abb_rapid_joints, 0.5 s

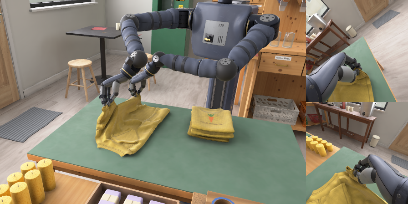R joints 88 24 -108 77 46 -72 137, 712 -167 134, 38 21 -90, 49 -87 0, 0, tips 18 50 120, 23 60 127, 4 51 123, -13 49 122, -28 51 109. L joints 63 -7 -88 80 46 -57 29, 435 -241 68, 0 0 -100, -47 88 0, 0, tips 13 -50 120, 25 -54 125, 4 -57 127, -12 -47 121, -27 -51 109. Torso joints 695. Base. Camera 1354 510 583, -74 -52 -43, -59 80 3
T_ROB_R: MoveAbsJ [88.2,24.5,-107.8,76.9,45.8,-71.7,136.9], vmax, fine, tool0;
T_ROB_R: g_MoveTo 0.0;
T_ROB_R: Set_thumb [18.4,50.2,120.3];
T_ROB_R: Set_index [23.0,59.6,126.6];
T_ROB_R: Set_middle [4.1,51.3,123.5];
T_ROB_R: Set_ring [-12.5,49.3,121.6];
T_ROB_R: Set_little [-28.0,51.5,109.3];
T_ROB_L: MoveAbsJ [63.5,-6.7,-88.1,80.3,45.9,-57.1,29.4], vmax, fine, tool0;
T_ROB_L: g_MoveTo 0.0;
T_ROB_L: Set_thumb [13.4,-50.3,119.7];
T_ROB_L: Set_index [25.3,-54.4,125.2];
T_ROB_L: Set_middle [4.4,-57.1,126.6];
T_ROB_L: Set_ring [-11.7,-47.4,120.8];
T_ROB_L: Set_little [-27.4,-50.6,109.5];
Set_torso [694.8];
Set_base [0.0,0.0,0.0];

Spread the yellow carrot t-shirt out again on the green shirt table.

T_ROB_R: MoveAbsJ [87.4,19.4,-109.8,75.5,43.7,-75.7,135.4], vmax, fine, tool0;
T_ROB_R: Set_thumb [19.6,72.5,107.1];
T_ROB_R: Set_index [19.5,35.8,116.1];
T_ROB_R: Set_middle [4.7,45.0,119.9];
T_ROB_R: Set_ring [-12.5,49.2,121.6];
T_ROB_R: Set_little [-27.9,51.4,109.3];
T_ROB_L: MoveAbsJ [62.2,-3.8,-88.4,83.6,44.0,-54.8,29.3], vmax, fine, tool0;
T_ROB_L: Set_thumb [19.1,-71.4,107.4];
T_ROB_L: Set_index [19.6,-37.2,116.9];
T_ROB_L: Set_middle [5.0,-44.1,120.4];
T_ROB_L: Set_ring [-11.7,-45.5,120.1];
T_ROB_L: Set_little [-27.6,-51.5,109.6];
